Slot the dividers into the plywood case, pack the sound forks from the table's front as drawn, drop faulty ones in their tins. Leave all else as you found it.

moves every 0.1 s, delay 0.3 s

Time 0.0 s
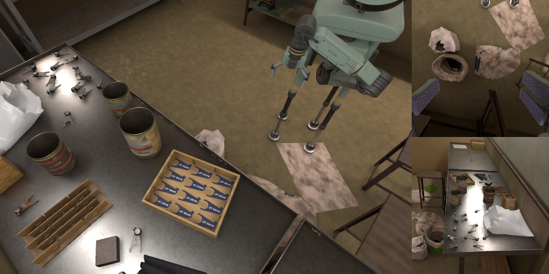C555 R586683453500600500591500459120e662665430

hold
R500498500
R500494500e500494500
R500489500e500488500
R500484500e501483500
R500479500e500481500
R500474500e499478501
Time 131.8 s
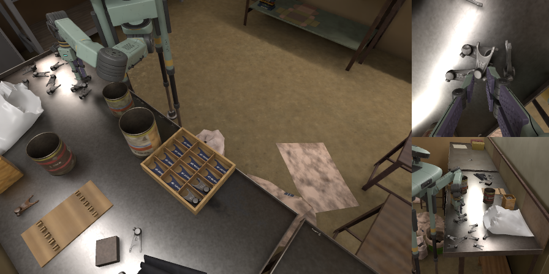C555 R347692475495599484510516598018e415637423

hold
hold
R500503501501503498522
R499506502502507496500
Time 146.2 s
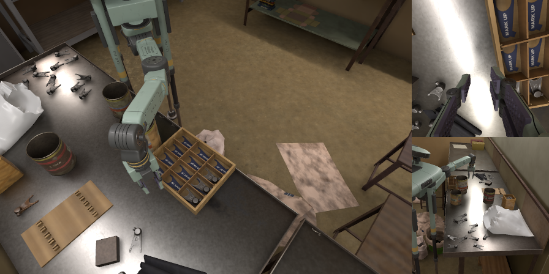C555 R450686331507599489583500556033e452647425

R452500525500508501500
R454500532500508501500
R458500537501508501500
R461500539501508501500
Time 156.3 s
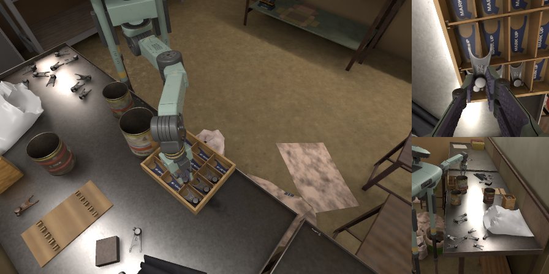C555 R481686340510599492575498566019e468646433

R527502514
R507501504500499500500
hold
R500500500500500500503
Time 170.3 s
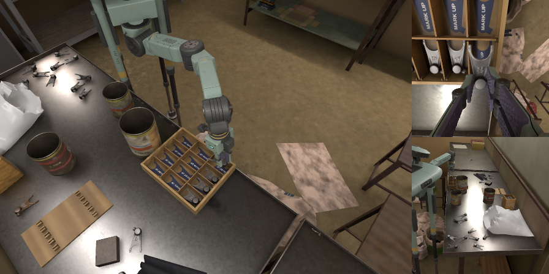C555 R512688357512599491563500577020e486647449

hold
R499506501
R498513501500499500500
R499518500
R500519499
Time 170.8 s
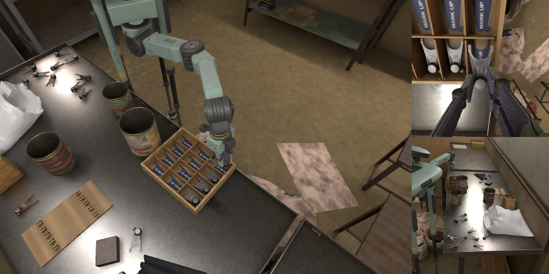C555 R513689357512599491563500577020e486647449

R500518500
R500516501
R500511500
R500506500
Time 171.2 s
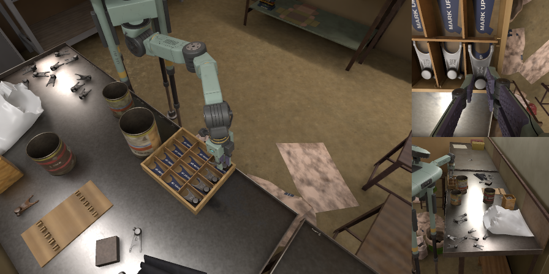C555 R512696357512599491563500578020e488650450

hold
R500500500
hold
hold
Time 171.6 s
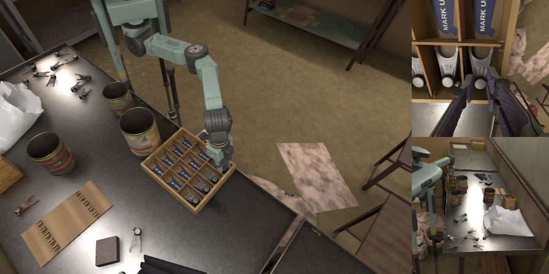C555 R512701357512599491563500578020e489653451

R500500500500500500510
hold
hold
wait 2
R500500501500500500493
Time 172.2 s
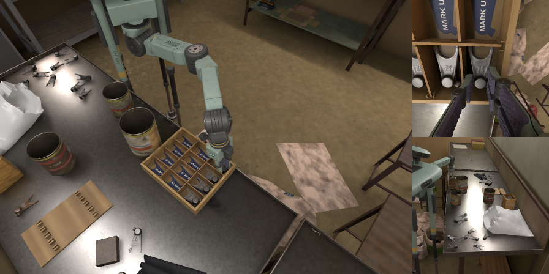C555 R512701357512599491563500578024e489653451

R500497501
R500492501
R500485500
R500479500
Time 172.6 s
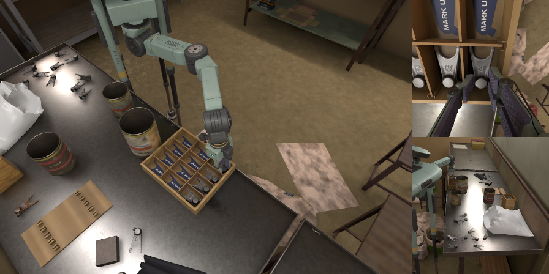C555 R512701357512599491563500578027e489653451

R495476498
R488477495501502500500
R476482490501503500500
R462490484502504500500
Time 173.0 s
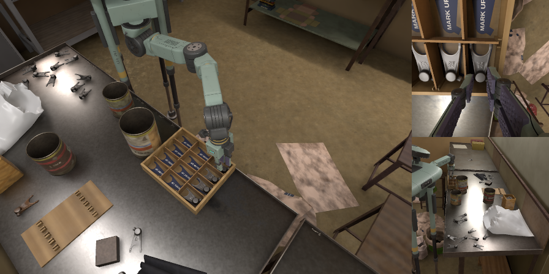C555 R512695357512599491563500578022e488650450

R453496481502504500511
R450499480502504500500
R450500480502505501500
R451500480502505501500
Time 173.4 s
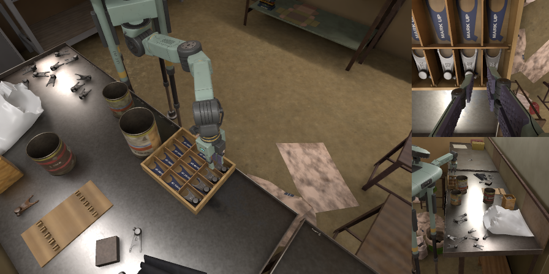C555 R502687353511599492566499575022e482646445

R450500480501505500500
R449500480501505500500
R450500483502504501500
R448500487502504501500
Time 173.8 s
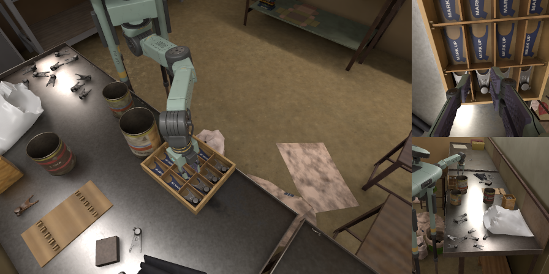C555 R480687344510599494571497570033e471646436

R448500492501505500500
R448500498501506500500
R447500504502506501500
R448500510502505501500
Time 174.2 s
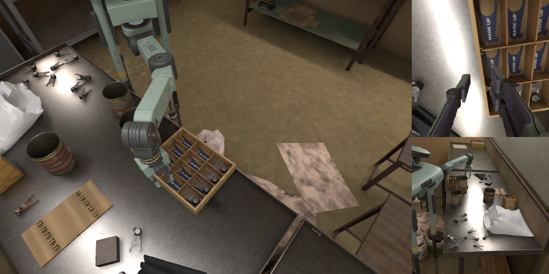C555 R458687337509600496576496565033e457646428

R449500517502505501500
R452500524502506501500e507501502
R455500530502506502500
R460500533502505502500
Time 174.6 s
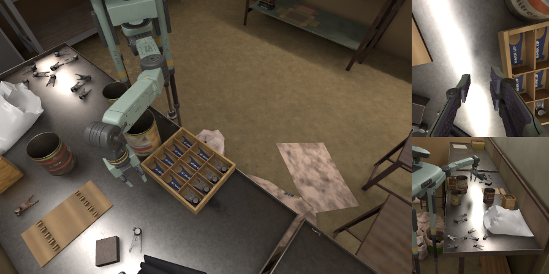C555 R435687339509600498581494559033e452645426

R462500537503505501500
R463500541503505501500
R465500542502504501500
R466500542502504502500
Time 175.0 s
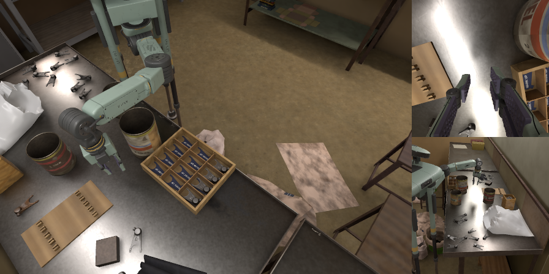C555 R415687351507600499586494551033e456645427

R466499541503504502500
R465500542503505501500
R465500542502505501500
R466500541502504501500
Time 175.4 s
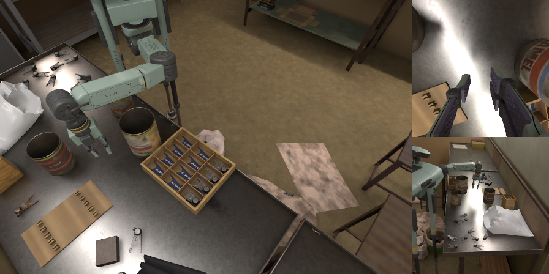C555 R399687369506600501589494545033e459644429

R465500542503504501500
R465500542503505502500
R466500541502505502500
R466500541502504501500
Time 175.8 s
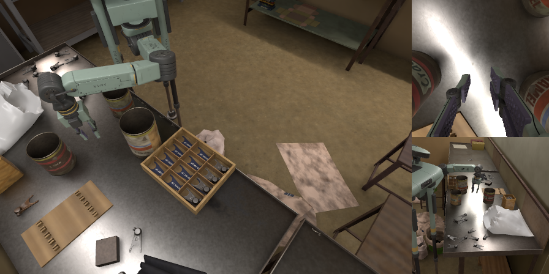C555 R385687387506600503592493539033e458643429

R465500541502504501500
R464500542502505502500
R465499542502505502500
R465499542502504501500
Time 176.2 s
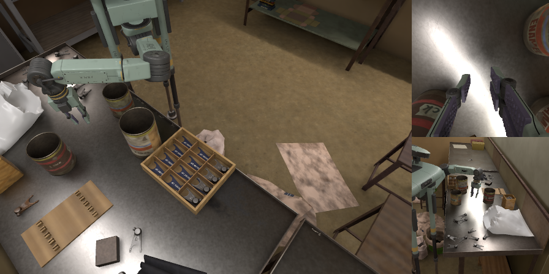C555 R370687405505600505594494532033e452642427

R465500542502504501500
R465501542502505501500
R465500541502505502500
R466500540502504502500
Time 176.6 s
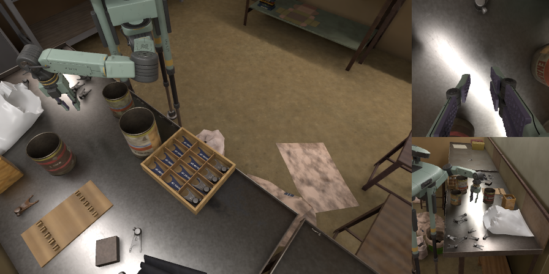C555 R355687424504600507596495526033e442640424

R466500541502504501500
R465500542502505501500
R465500541502505502500
R466500541502504502500
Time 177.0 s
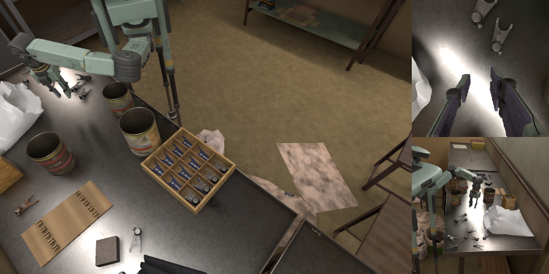C555 R340687442503600509598496519033e427638422

R466500541502504502500
R465500541501505502500
R466502541501505502500e454512508
R467504540502504502500e454515510
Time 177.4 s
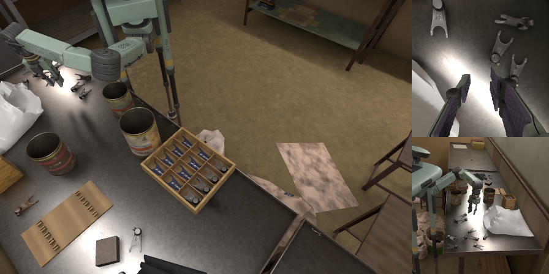C555 R325687460502599511599497512033e408637424

R470509536502504502500e462511511
R475512530501503502500e470507511
R484511519501502501500
hold
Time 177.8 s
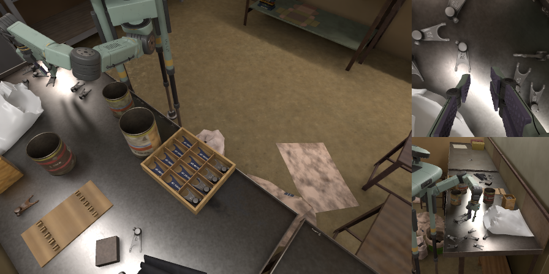C555 R310688478501599513600498505033e388640428

hold
hold
R500500500
R499501501
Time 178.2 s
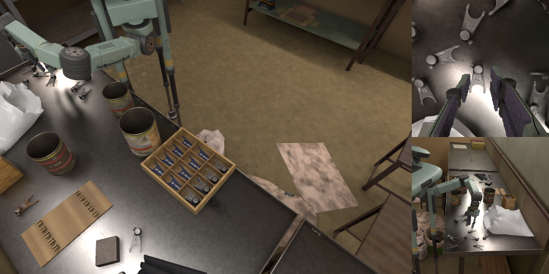C555 R303692487501599515600499501033e379642431

R497503503
R497503504500501500500
hold
hold
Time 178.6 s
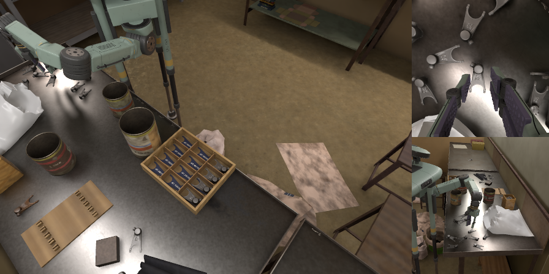C555 R303692487500599515600500502033e379642431

hold
hold
R500505500
R499511499500501500495
R499515499500502500500
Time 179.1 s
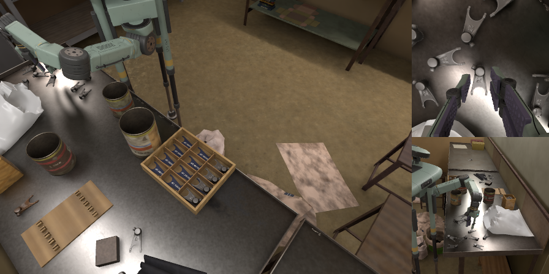C555 R302693488500599515600500501033e378643432

R500516500500503501500
R500515500
R500512499
R500508500
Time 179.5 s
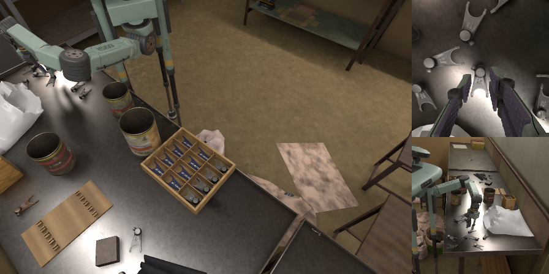C555 R302697488501599515600499499028e378645431

R500505500500500500494
R500503500
R500502500
hold
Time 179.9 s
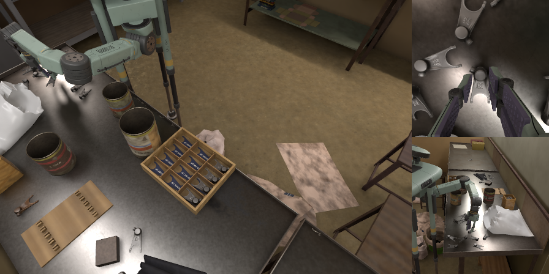C555 R302702488500599515600500497028e378647430

hold
R500501500500500500493
R500501500500500500494
R500501500500500500493
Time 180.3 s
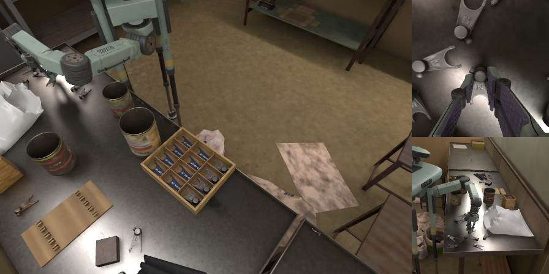C555 R302703488500599515600500497022e378648430

R500501500500500499504
hold
R500501500500500500500
hold
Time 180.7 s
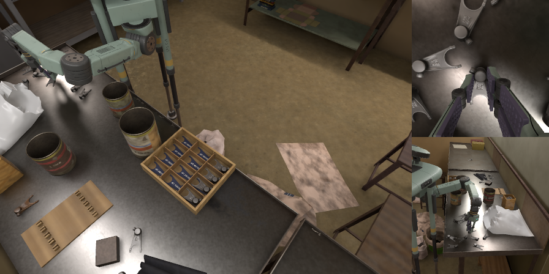C555 R302703488500599515600500497021e378648430

hold
hold
hold
R500494500
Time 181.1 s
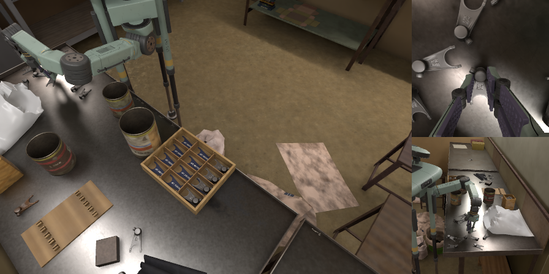C555 R302703488500599514600500497020e378648430

R500486500
R500477500
R501472500500499500500
R505473494499492499500
R512476485499485497500
R523484472499479496500
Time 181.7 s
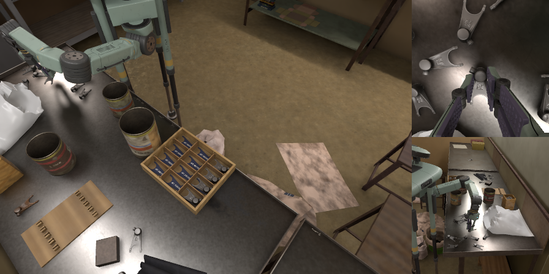C555 R302698488500599515600500497020e378645431

R531492462498475496500
R536497457498473496500
R536499458498473495500e543505485
R536500457498473495500e542508487
